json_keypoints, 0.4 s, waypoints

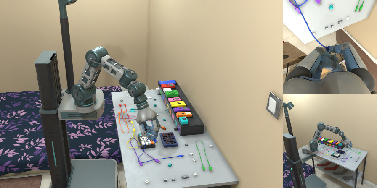R 467 -499 233, 32 -42 -85, 50 -68 53, 0, tips 0 21 128, 9 0 153, 0 -19 96, -9 0 153. Base. Camera 322 -1707 1115, 6 89 -46, 100 -6 2
{"arm": {"points": [428.5, -448.3, 334.9, 462.1, -492.4, 228.0, 472.1, -506.0, 238.6], "thumb": [0.0, 21.1, 128.4], "index": [8.9, 0.0, 152.5], "middle": [0.0, -18.8, 95.8], "ring": [-9.0, 0.0, 153.1]}, "base": [0.0, 0.0, 0.000]}

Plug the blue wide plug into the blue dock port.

{"arm": {"points": [422.6, -479.7, 362.2, 447.4, -529.6, 255.5, 455.0, -544.7, 266.2], "thumb": [0.0, 27.4, 121.6], "index": [-7.1, 0.0, 141.2], "middle": [0.0, -23.3, 98.0], "ring": [7.2, 0.0, 141.6]}}
